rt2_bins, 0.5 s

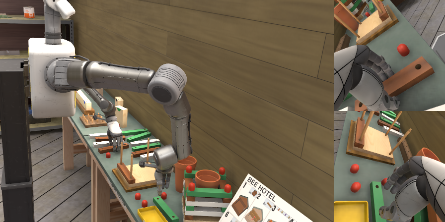R 446 -293 114, 0 0 -100, 42 91 0, 35, tips 14 25 134, 25 76 135, 6 76 135, -11 77 131. L 387 348 17, 0 0 -100, -23 97 0, 41, tips 14 -22 135, 25 -79 136, 6 -80 135, -11 -80 131. Camera -37 -1546 926, 34 88 -33, 94 -34 7

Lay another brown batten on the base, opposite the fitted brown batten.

0 128 128 128 128 128 128 169 128 128 128 128 128 128 128 128 128 128 128 128 128 128 128 128 128 128 186 129 122 128 128 134 128 128 133 128 128 133 128
